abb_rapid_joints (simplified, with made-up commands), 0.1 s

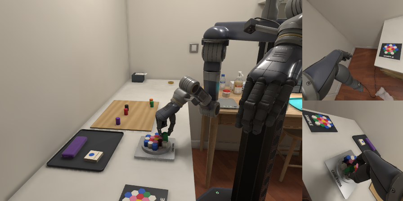R joints -27 3 14 121 -18 -89 24, 429 -178 81, 2 0 -100, 95 -30 2, 8, tips 16 31 124, 16 63 125, 7 45 62, -10 43 56, -22 42 51. L joints 44 87 -52 89 62 -98 33, 559 241 353, 0 0 -100, -100 0 0, 96, tips 15 12 123, 21 -106 124, 4 -106 125, -13 -107 122, -28 -104 102. Torso joints 602. Base. Camera 957 401 522, -58 -74 -34, -79 62 -1
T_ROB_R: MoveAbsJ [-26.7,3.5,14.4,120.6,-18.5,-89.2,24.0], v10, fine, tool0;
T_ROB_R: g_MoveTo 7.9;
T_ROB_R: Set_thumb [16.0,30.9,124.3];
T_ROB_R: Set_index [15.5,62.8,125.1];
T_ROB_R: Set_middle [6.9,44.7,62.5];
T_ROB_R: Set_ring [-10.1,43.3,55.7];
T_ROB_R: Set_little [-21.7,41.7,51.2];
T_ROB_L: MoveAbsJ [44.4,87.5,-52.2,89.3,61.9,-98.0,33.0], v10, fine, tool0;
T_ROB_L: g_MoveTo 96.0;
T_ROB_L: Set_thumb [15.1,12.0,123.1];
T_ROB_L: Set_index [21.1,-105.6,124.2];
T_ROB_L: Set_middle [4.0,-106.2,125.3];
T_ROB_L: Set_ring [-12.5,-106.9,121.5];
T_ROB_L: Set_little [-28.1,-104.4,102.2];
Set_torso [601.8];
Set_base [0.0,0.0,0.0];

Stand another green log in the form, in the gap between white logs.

T_ROB_R: MoveAbsJ [-26.8,2.7,14.3,120.1,-18.4,-88.1,24.6], v40, fine, tool0;
T_ROB_R: g_MoveTo 0.0;
T_ROB_R: Set_thumb [17.3,42.8,121.1];
T_ROB_R: Set_index [17.3,52.1,122.1];
T_ROB_R: Set_middle [6.9,44.8,62.5];
T_ROB_R: Set_ring [-10.3,43.6,55.4];
T_ROB_R: Set_little [-21.3,41.6,51.2];
Set_base [0.0,0.1,0.0];
